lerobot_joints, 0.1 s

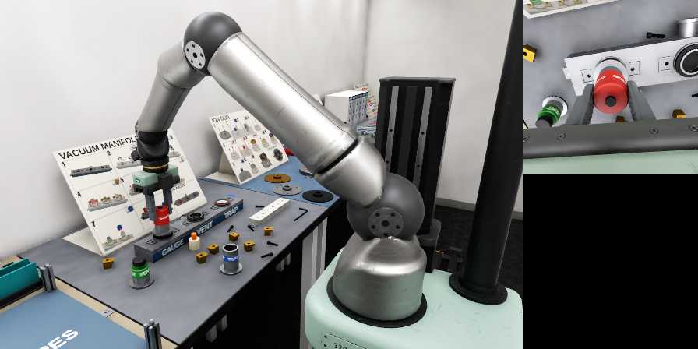R joints 74 44 -30 89 25 54 -18, -4 -574 105, 0 0 -100, -100 8 0, 40. Torso joints 513. Base. Camera 582 109 494, -81 -50 -31, -53 85 -1
{"j1.pos": 74.4, "j2.pos": 43.8, "j3.pos": -29.7, "j4.pos": 89.4, "j5.pos": 25.2, "j6.pos": 53.5, "j7.pos": -17.8, "grip.pos": 36, "t1.pos": 512.7, "forward.pos": 0.0, "left.pos": 0.0, "turn_left.pos": 0.0}

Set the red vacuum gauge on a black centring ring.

{"j1.pos": 74.4, "j2.pos": 44.1, "j3.pos": -29.6, "j4.pos": 89.4, "j5.pos": 25.3, "j6.pos": 53.2, "j7.pos": -17.9, "grip.pos": 0, "t1.pos": 512.7, "forward.pos": -0.2, "left.pos": 0.0, "turn_left.pos": 0.0}
